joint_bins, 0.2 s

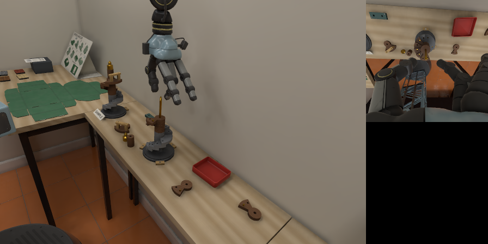R joints 3 24 -39 113 17 49 57, 532 -333 264, -1 -3 -100, -29 -96 3, 49, tips 0 -37 176, 30 125 157, 0 35 179, -30 125 157. Torso joints 524. Camera -22 -760 550, 74 44 -50, 55 -83 9

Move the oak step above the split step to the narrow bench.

134 138 135 133 137 114 121 82 128 128 128 128 128 128 128 128 128 128 128 128 128
